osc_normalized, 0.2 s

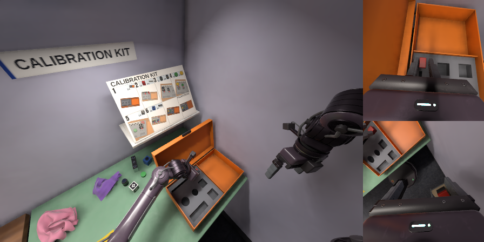R 303 -413 323, 0 0 -100, 0 -100 0, 110. L 490 -151 76, 33 -55 -76, -86 -51 0, 26. Base. Head -9 39. Camera 139 -16 740, 77 -11 -63, -15 -99 0

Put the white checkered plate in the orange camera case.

[0.000, 0.000, 0.000, 0.000, 0.000, 0.000, -1.00, -0.114, 0.132, 0.064, 0.000, 0.000, 0.000, 0.45, 0.000, 0.000, 0.000, 0.000, 0.000]
